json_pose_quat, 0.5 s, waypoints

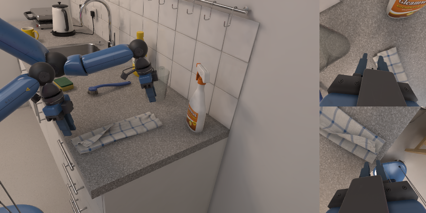R 461 169 62, 26 3 -96, 1 -100 -3, 21. L 707 447 89, 29 8 -95, 17 -98 -3, 33. Camera 878 -470 631, -12 84 -53, 98 19 7
{"right": {"position": [0.461, 0.169, 0.062], "rotation": [0.016, -0.991, -0.001, -0.132], "gripper": 0.021}, "left": {"position": [0.707, 0.447, 0.089], "rotation": [0.027, -0.985, -0.083, -0.150], "gripper": 0.033}}

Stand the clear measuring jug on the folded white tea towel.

{"right": {"position": [0.459, 0.111, 0.073], "rotation": [0.047, -0.990, -0.003, -0.133]}, "left": {"position": [0.707, 0.480, 0.195], "rotation": [0.085, -0.961, -0.177, -0.195], "gripper": 0.040}}
